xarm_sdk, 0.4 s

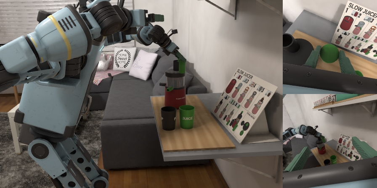R 330 -274 1316, 54 84 -7, 84 -54 8, 110. L 558 317 1071, 69 15 -71, 21 -98 0, 46. Base. Camera 286 -1223 1356, 2 95 -30, 100 -4 -4
right.set_servo_cartesian([330.0, -274.0, 1316.0, 130.8, -83.9, 106.4])
right.set_gripper_position(850)
left.set_servo_cartesian([558.3, 316.9, 1071.5, 180.0, -44.7, 12.1])
left.set_gripper_position(354)
base.move(0.0, 0.0, 0.0)

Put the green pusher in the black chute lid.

right.set_servo_cartesian([329.7, -274.1, 1316.4, 130.9, -83.9, 106.3])
left.set_servo_cartesian([532.9, 379.3, 1121.0, 180.5, -44.8, 19.1])
left.set_gripper_position(277)
